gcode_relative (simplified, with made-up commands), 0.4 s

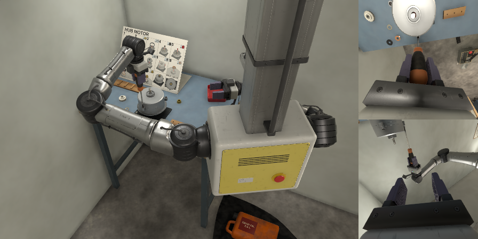R 452 63 1008, -3 100 0, -100 -3 0, 56. L 500 402 1074, 0 0 -100, -79 -62 0, 29. Base. Camera -668 272 1922, 72 -3 -69, -8 -100 -4

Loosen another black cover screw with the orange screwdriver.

T2 G91 G1 X3.2 Y0.0 Z27.4 A-0.1 B0.0 C-19.0 S23.0
